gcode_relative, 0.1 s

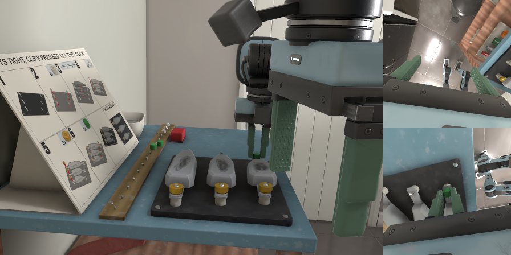R 369 -247 53, 0 0 -100, -97 24 0, 17. L 492 207 182, 0 0 -100, 0 -100 0, 110. Base. Camera 640 464 303, -16 -95 -25, -99 15 3

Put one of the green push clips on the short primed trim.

T1 G91 G1 X0.0 Y0.0 Z0.0 A0.0 B0.0 C0.0 S0.0
